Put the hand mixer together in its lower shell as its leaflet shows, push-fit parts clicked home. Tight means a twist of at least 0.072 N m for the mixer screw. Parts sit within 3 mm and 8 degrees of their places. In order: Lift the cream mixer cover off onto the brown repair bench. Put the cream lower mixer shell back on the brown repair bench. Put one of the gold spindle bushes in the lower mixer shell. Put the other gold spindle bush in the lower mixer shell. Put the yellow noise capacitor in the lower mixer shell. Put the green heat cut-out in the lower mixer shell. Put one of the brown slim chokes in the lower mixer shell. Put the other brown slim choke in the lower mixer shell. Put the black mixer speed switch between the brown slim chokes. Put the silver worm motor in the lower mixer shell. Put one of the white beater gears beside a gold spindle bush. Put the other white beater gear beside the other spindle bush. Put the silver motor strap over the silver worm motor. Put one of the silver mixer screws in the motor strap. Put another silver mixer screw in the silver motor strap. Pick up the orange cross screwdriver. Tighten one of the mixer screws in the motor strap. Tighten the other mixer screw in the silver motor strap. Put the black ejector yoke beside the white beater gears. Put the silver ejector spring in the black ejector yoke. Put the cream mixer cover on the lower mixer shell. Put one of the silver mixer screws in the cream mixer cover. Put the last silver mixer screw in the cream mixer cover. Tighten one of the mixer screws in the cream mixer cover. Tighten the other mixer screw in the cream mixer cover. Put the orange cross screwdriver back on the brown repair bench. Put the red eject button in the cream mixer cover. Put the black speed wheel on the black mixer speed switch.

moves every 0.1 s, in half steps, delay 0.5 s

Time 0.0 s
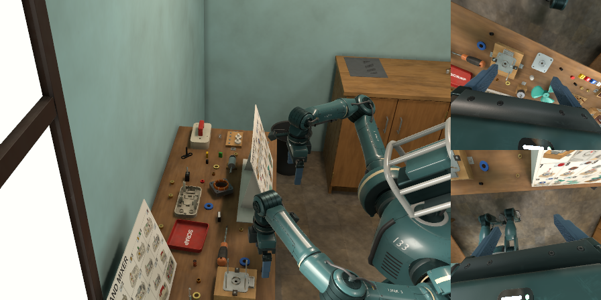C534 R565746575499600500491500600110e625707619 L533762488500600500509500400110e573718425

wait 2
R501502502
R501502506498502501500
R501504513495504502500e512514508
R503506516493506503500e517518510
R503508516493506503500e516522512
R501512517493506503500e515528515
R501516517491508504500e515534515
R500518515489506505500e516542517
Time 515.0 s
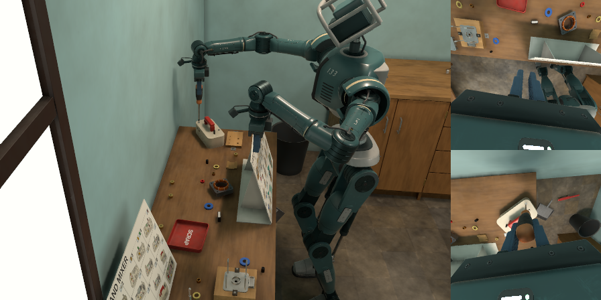C534 R475759747498600502494498600028e549705764 L532727580500600500521500598013e590693538

R497512499
hold
R499510498500502500500
R500510500498520501500
R500510500498538501500
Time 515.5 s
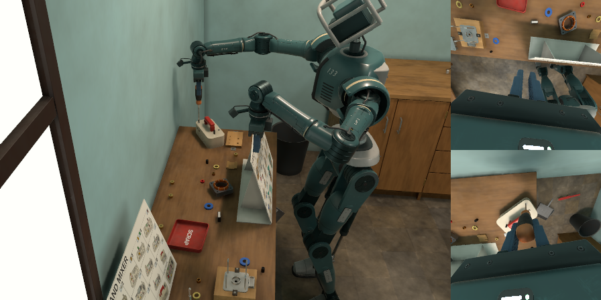C534 R475761747500600501495499600028e548706763 L532727580500600500521500598013e590693538

R500508500498544501500
R499508498499544503500
R499510498499548503500
R500508500500548500500
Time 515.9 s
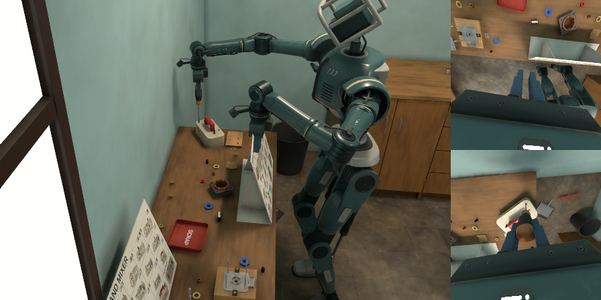C534 R474761747500600501495499600028e547706762 L533727580500600500521500598013e590693538

R500508500500546500500
R500508500500546500500
R501510502500548500500
R501508502500548500500
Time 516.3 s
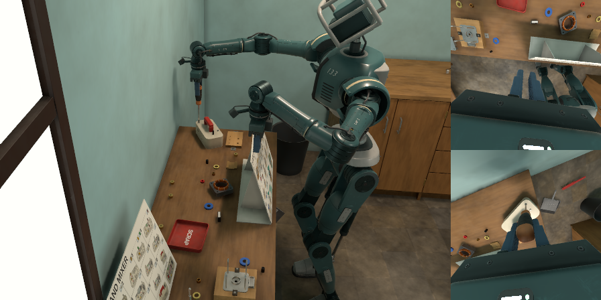C534 R474761747500600500525500597028e548706763 L533727580500600500521500598013e590693538

R501508502502548499500
R501508502502548499500
R500508500500546500500
R500508500500546500500
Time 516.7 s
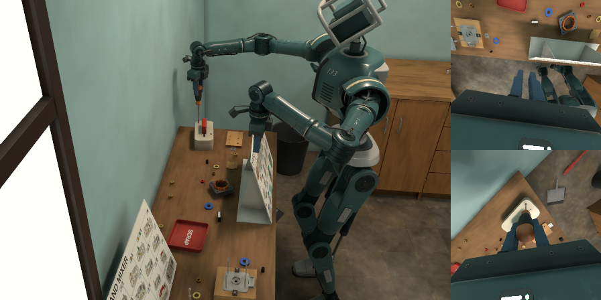C534 R474761747499600500557501582028e548706763 L533727580500600500521500598013e590693538

R500508500499546498500
R501510502499546498500
R503508501500534500500
R498500501500500500500
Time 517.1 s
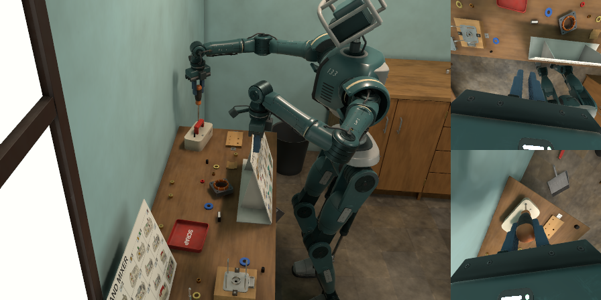C534 R474761747499600500582501557028e548706763 L533727580500600500521500598013e590693538

R498500501
hold
hold
hold
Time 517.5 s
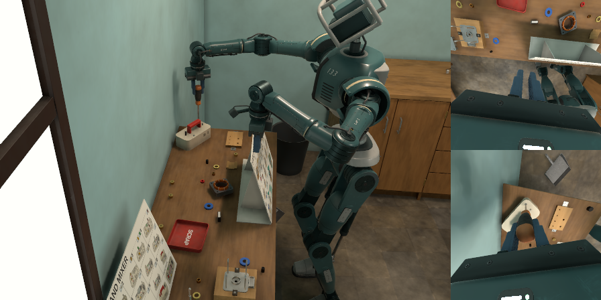C534 R474761746499600500596501527028e547707762 L533727580500600500521500598013e590693538

hold
R500494500
R500488500
R500482500
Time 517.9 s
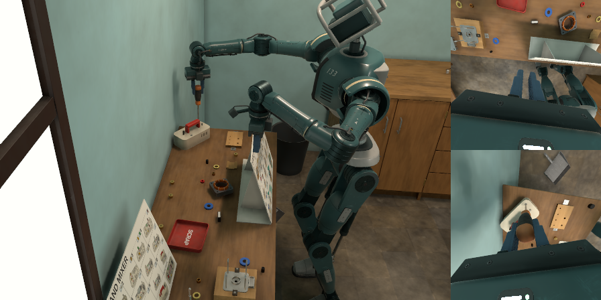C534 R474761746499600500596501527028e547707762 L532727580500600500521500598013e590693538

R500478500
R500480500
R500486500
R500492500
hold
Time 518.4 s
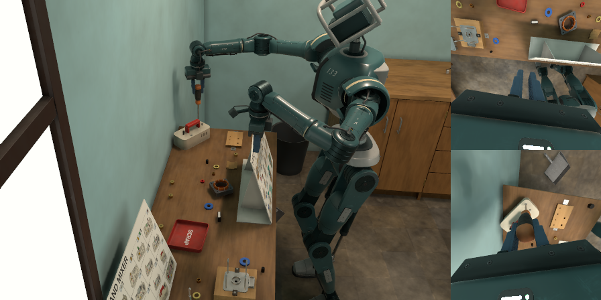C534 R474760747499600500596501527028e547706762 L532727580500600500521500598013e590693538

hold
hold
R509496500
R522492499
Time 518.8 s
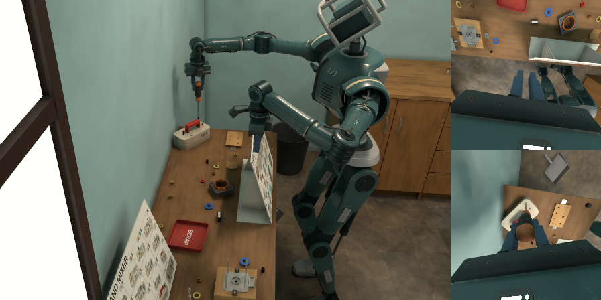C534 R474756747499600500596501527028e547704762 L532727580500600500521500598013e590693538

R536494502
R549498502499500498500
R567502503
R576508504
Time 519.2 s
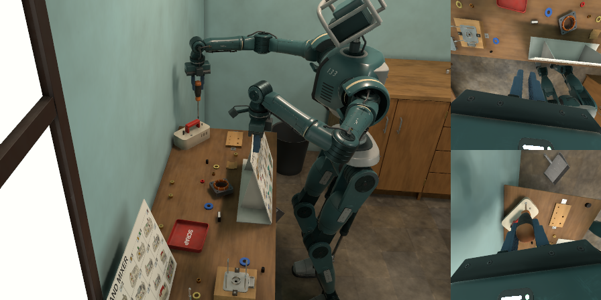C534 R474755747499600500596501527028e547704762 L532727580500600500521500598013e590693538

R569520503
R555530500
R531530502
R512524501499500498500
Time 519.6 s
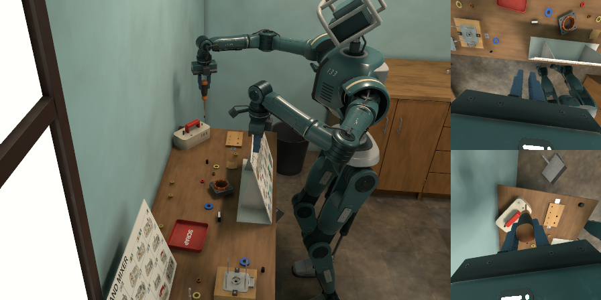C534 R483754747499600500596501527028e553705770 L532727580500600500521500598013e590693538

R502514499
hold
R500500500
hold
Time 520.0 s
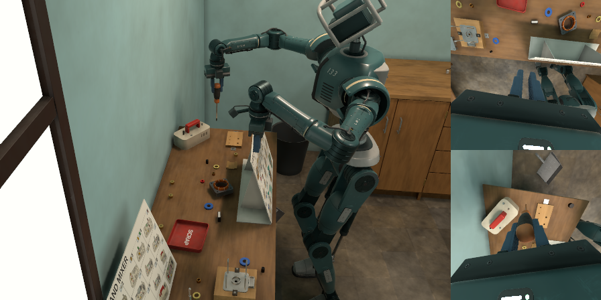C534 R497759748499600500596501527028e563706781 L532727580500600500521500598013e590693538

hold
B500502500
B501505500
B502509500
B502513500
B503516500
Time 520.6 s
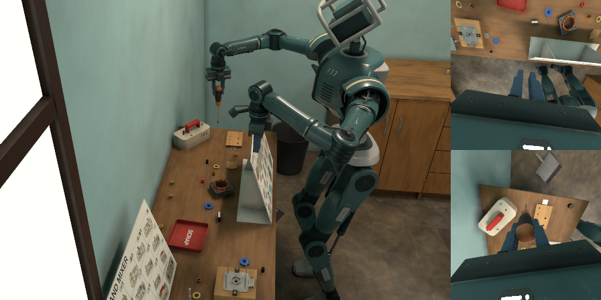C534 R497761748500600500596500527028e564708781 L532727580500600500521500598013e590693538

B503519500
B504523500
B505526500
B505528500
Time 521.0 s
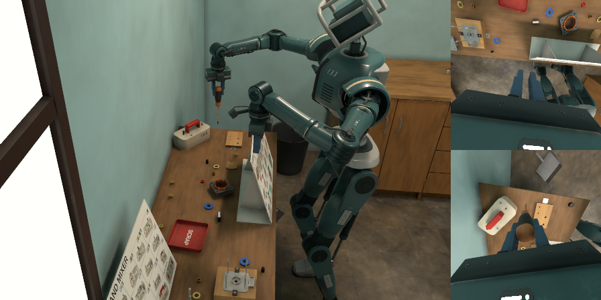C534 R497761746500600500596500527028e564708779 L532727578500600500521500598013e590693536

B505530500
B505532500
B506534500
B506536500
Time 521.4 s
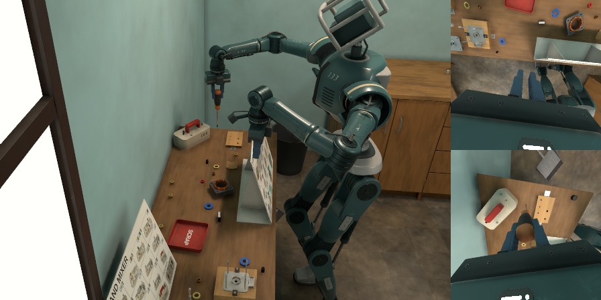C534 R497762737500600500596500527028e564708771 L532727570500600500521500598013e590693528

B506537500
B507537500
B507537500
B507537500
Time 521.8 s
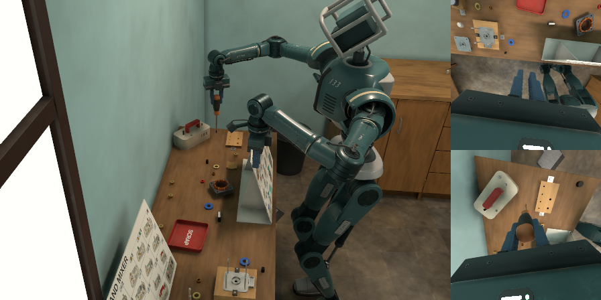C534 R496761724500600500596500527028e563708757 L531727556500600500521500598013e589693514

B506537500
B506537500
B506536500
B506534500
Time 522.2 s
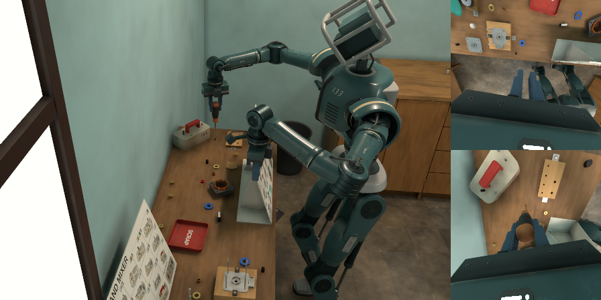C534 R494761707500600500596500527028e561708740 L530727539500600500521500598013e588693497

B506532500
B505529500
B504527500
B504525500
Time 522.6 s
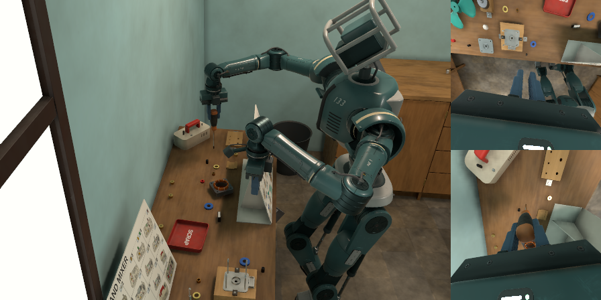C534 R493761690500600500596500527028e560708724 L528727522500600500521500598013e586693481

B504522500
R500500500 B504519500
B503516500
B502512500
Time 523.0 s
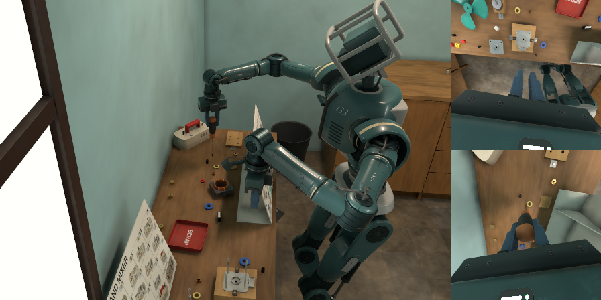C534 R492761675500600500596500527028e559708709 L527727508500600500521500598013e585693466

B501508500
B501504500
hold
hold
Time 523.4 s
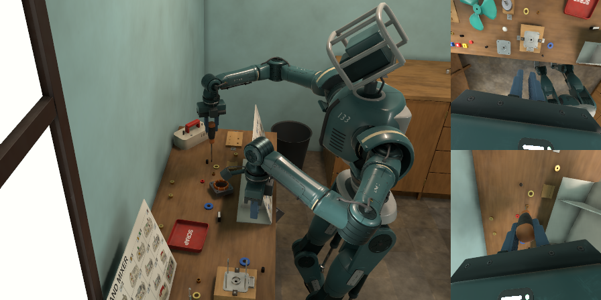C534 R491761665500600500596500527028e558708699 L527727498500600500521500598013e585693456

hold
hold
hold
hold
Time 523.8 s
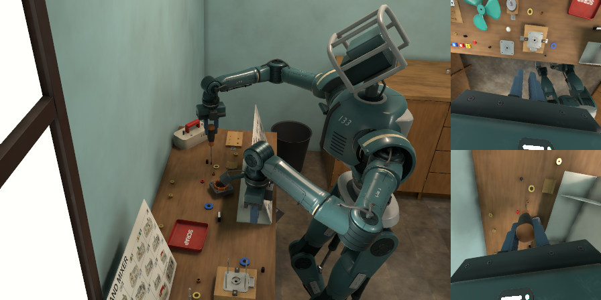C534 R491761661500600500596500527028e558708695 L526727494500600500521500598013e584693452

R500484500
R500468500
R499448498497492503500
R500432491495482509500
R505414476491470515500
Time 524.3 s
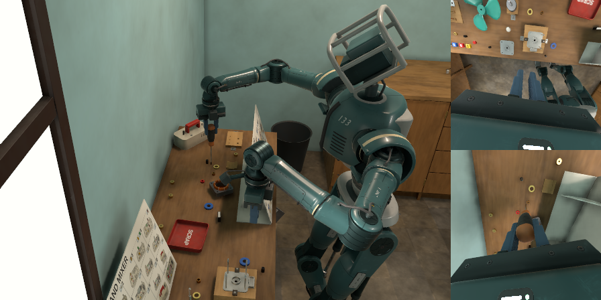C534 R491761661500600500596500527028e558708695 L526727494500600500521500598013e584693452

R513404459487456519500 L500498500
R520410441481446521500 L501486502501502502500
R526424425477442521500 L500470509502506504500
R530436419473442518500 L501458526501514508500
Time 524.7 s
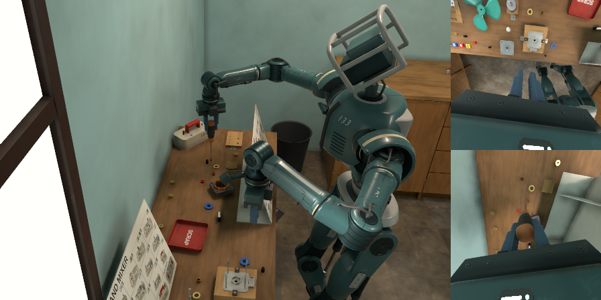C534 R491755661499600499596501530028e558706695 L526727494500600500521500598013e584693452

R533444416470440516500 L501450548504520514507
R536448414468440512500 L503452577506528519500
R540452412467440510500 L503458601510536522509
R543454409466440506500 L505464616514544527500
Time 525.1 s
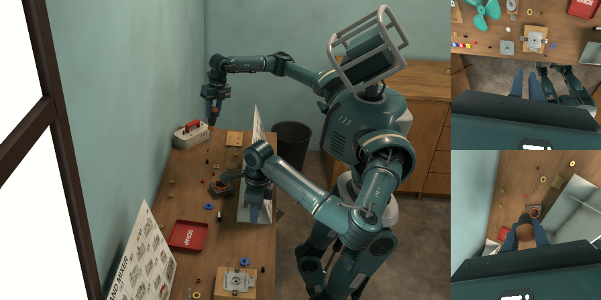C534 R494735652486598487580519557028e562701699 L526726494500600500521500598013e584693452

R544454406466442502500e471506478 L506468622519550529503
R548456405469446498500e463508470 L507472626523552527500
R548462407471450498500e458510464 L508476628526552524500
R543476420478460494500 L511478629527550521500e461506530
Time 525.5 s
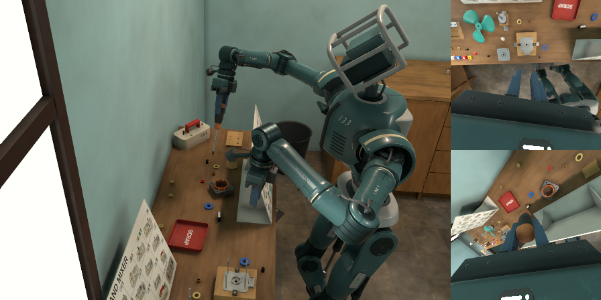C534 R501722634486590460544542579028e563701699 L526716505490599504536500593020e581690454

R534488437485472496500 L511480629528546518500e457506536
R522500460490484498500 L509488620526540515500
R513508479495492498500 L506496609522532510500
R505508491 L500508590516522506500
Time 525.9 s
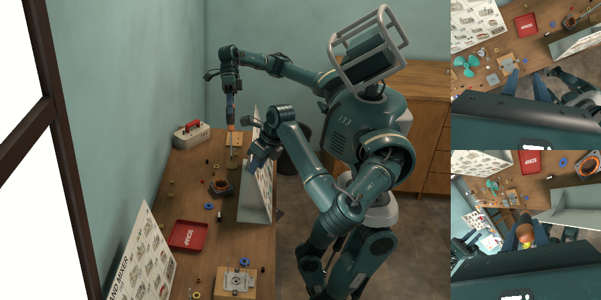C534 R512711614507577437507563577028e557702695 L527708531474594523567501574030e573689459

R501504497 L494522570511514504500
R502502499498500501500 L491532550505508502500
R500500500 L490532531
L493524518
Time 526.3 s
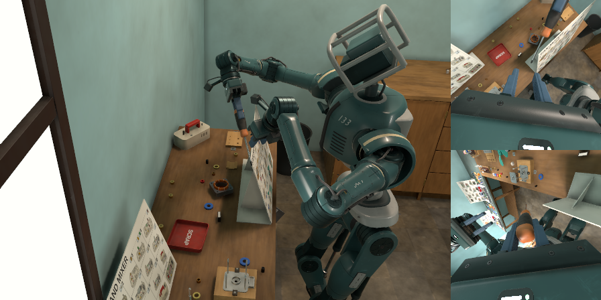C534 R519708600525568431491572568028e550704688 L530704559474583549589500546030e563690467

L496514511
L498508505
hold
L500502500
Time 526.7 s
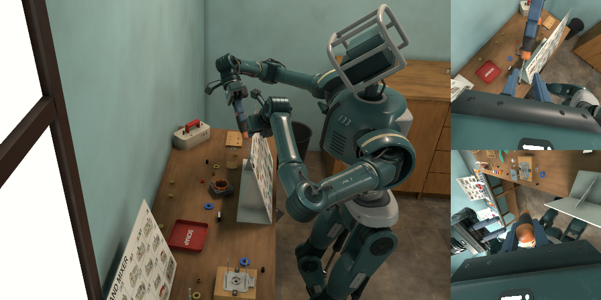C534 R520710598526567431490573567028e550705688 L529709576478578558594500535030e556694476

hold
hold
hold
hold
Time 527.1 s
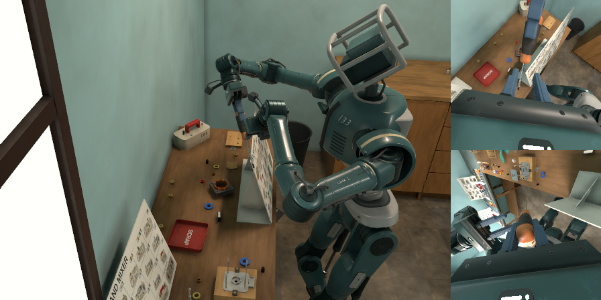C534 R520710598526567430490573567028e550705688 L527712579478578559594500535030e554696478

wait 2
L497508503
L492518508
L489530514501500497500
L488538518
L491536519499502498500
L490530517
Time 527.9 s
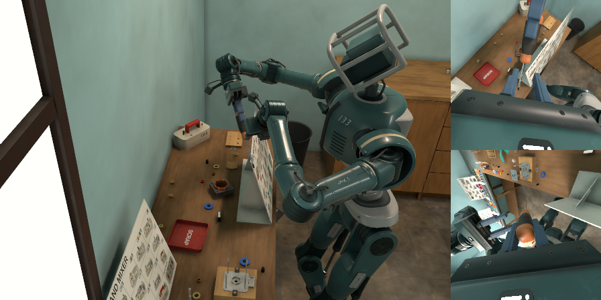C534 R520710598526567430490573567028e550705688 L527713579478578559594500535030e554696478

L494524516
L497518512
L497510508
L496506506500498500470
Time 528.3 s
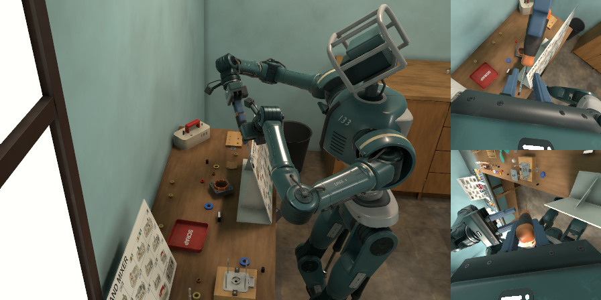C534 R520710598526567431490573567028e550705688 L525720582479578559594499535030e553700480

L499504503
L501502502
hold
L500500500
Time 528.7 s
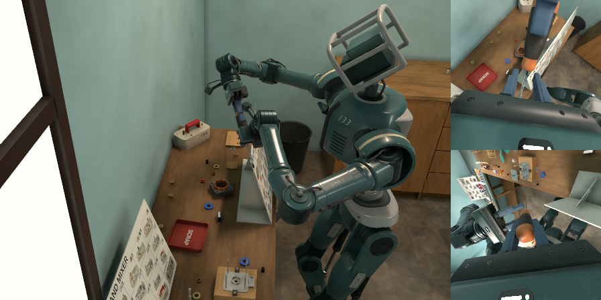C534 R520710598526567430490573567028e550705688 L524725585480578559594499534030e551703483

hold
hold
hold
R500500500500500500528
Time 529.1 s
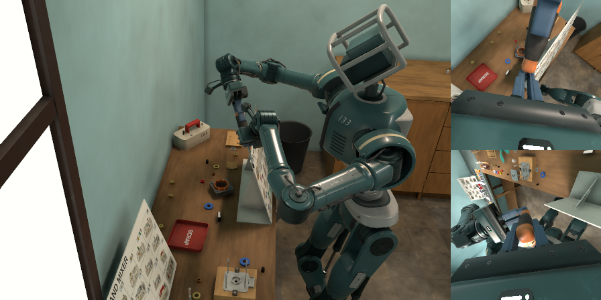C534 R520710598526567431490573567028e550705688 L524725586479579558594499535006e551703483

hold
hold
hold
hold
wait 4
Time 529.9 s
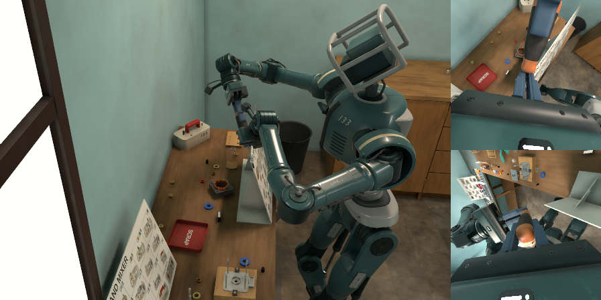C534 R520710598526567431490573567031e550705688 L523726586479579558594499535005e551703483

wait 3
R500496504
R495486513
R489474525
R486464537
R485470535507500501500 L496502495500498500500
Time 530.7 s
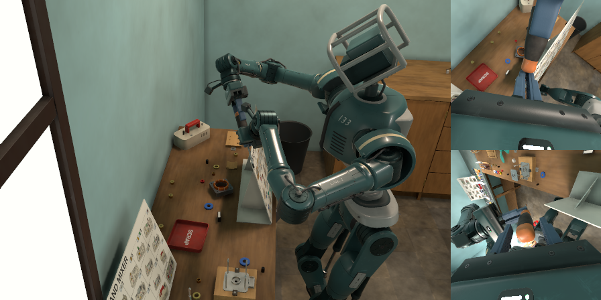C534 R520710598526567431490573567056e550705688 L523726586479579558594499535005e551703483

R485492520520500506500 L489506485497490499500
R489518500533502512500 L481516476497480497500
R494542485548504516500 L476530471495472498500
R498556481557504521500 L475544467492464497500
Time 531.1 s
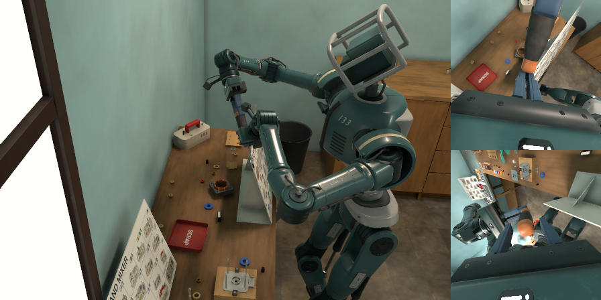C534 R518706602526567431490573567056e550704688 L523726586479579558594499535005e551703484

R498558486558504523500 L474554466490454493500
R498556495555504520500 L477558467490448491500
R496554502548504516500e480464465 L477558468490446491500
R497548503538504512500e489460474 L480554469492444491500e491508519
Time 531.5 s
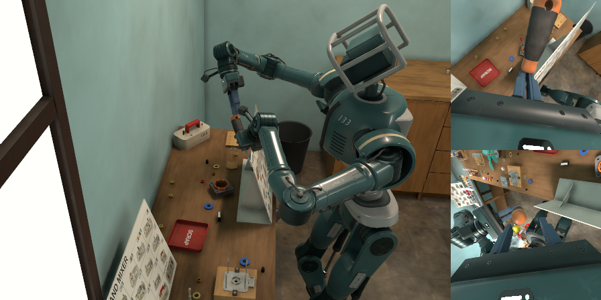C534 R516706606520581444487559580056e548699686 L520728582475580554589498545005e552703482

R498536505526502508500e495468485 L483552470493444488500e490506522
R500522504513502505500e499478492 L484550474493446488500
R501510502 L486550473494444487500
R500502500500500500500 L490548476496444486500
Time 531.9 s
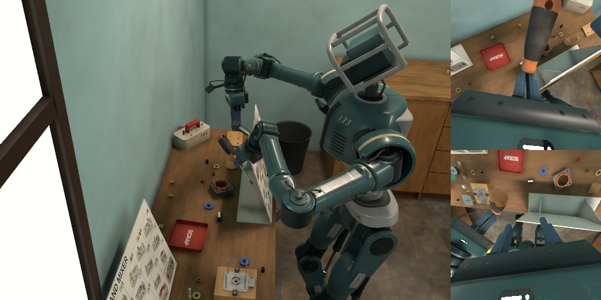C534 R515719603506598483484517597056e541694676 L515740574462585537568498574005e552705482

L490548478498444486500
L491548480498444486500
L492548482501446487500
L493548484503446488500
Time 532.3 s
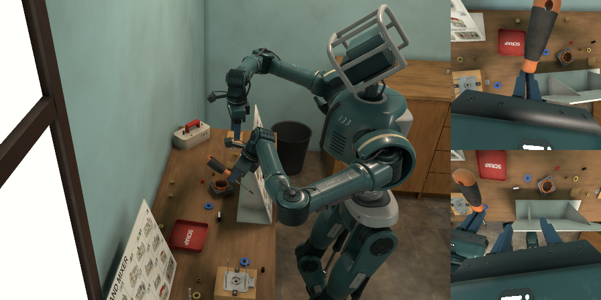C534 R515726603500600500486500599056e540687672 L511752568459590514531499595005e550708487

L493548484505444487500
L496550486505444487500
L497552488505446487500
L498552490508446488500
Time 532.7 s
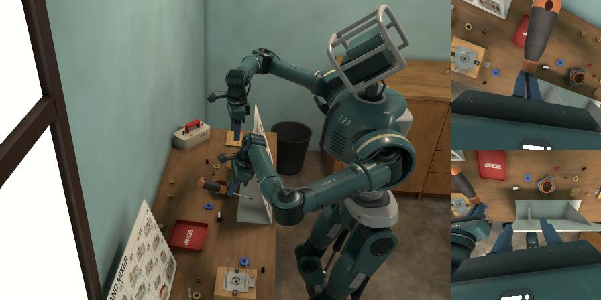C534 R515726603500600500486500599056e540687672 L509763563467594497487499599005e548713493

L499554492509444490500
L498558495509444492500
L498560496512446493500
L499562498513448494500
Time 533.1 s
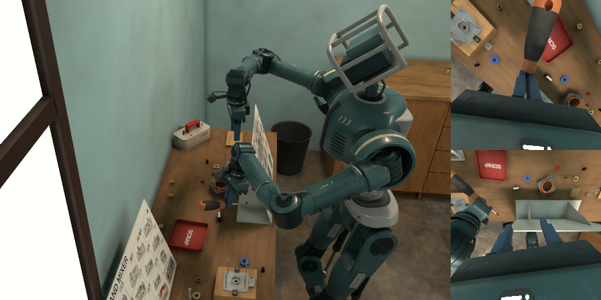C534 R515726603500600500486500599056e540687672 L508775559481597489447499585005e549720497

L499562498511450495500
L498560501509456496500
L498560501508462499500
L501554502506472499500
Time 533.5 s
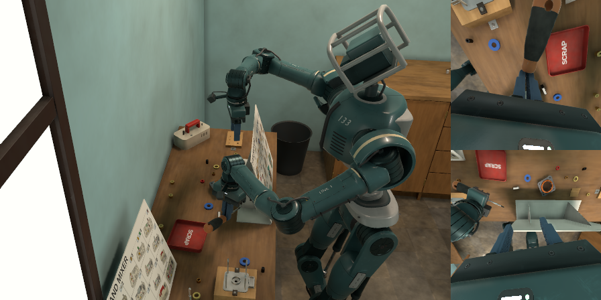C534 R515726603500600500486500599056e540687672 L507787558493599490416500554005e551728500

L501548502504484500500
L498536501503492501500
L498524501
L500512500
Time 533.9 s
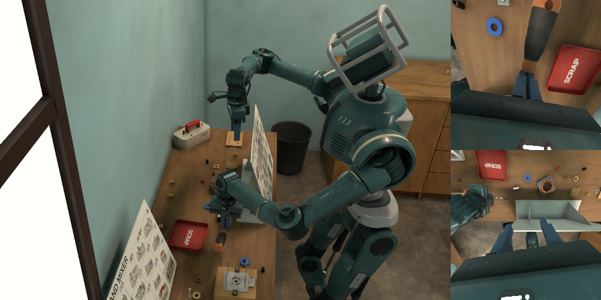C534 R515726603500600500486500599056e540687672 L507801558500600497402500521005e554736502

L502506499
hold
L500500500
hold
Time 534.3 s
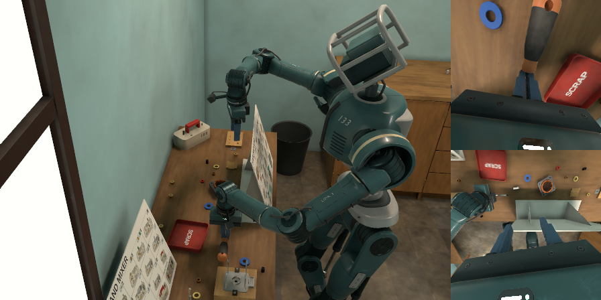C534 R515726603500600500486500599056e540687672 L507811558500600500400500509005e557741504

hold
hold
hold
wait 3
L498500501
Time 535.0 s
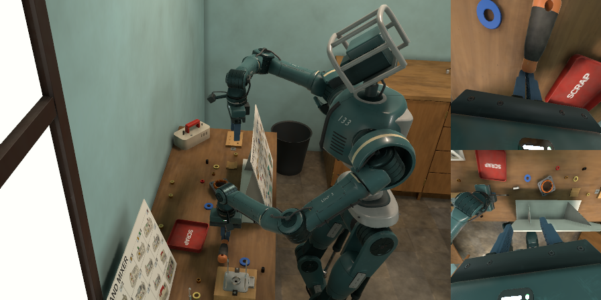C534 R515726603500600500486500599056e540687672 L507812558500600500400500509005e557742504

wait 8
L502500499
L504504498
L504508498
L500510500
L500510500499500498500
L500508500
